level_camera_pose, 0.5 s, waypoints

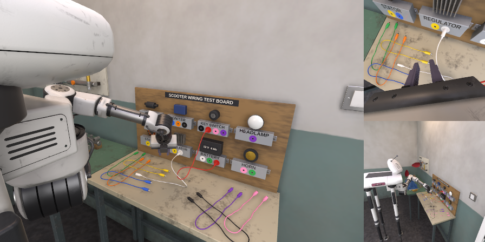R -74 411 801, -4 83 56, 100 -1 9, 26. Base. Camera 563, 1 30 95, 100 -3 0
R481603450496583556600499509026 B500500500

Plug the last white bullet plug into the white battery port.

R464606450464582544576499564026
